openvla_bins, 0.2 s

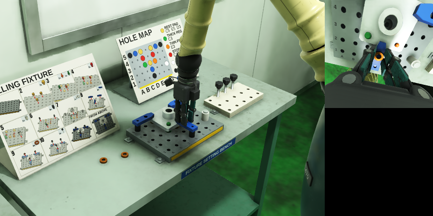R 79 34 1521, -3 85 53, 71 -35 61, 23. Camera 913, 3 -85 -53

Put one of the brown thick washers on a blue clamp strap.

128 127 128 128 128 128 86
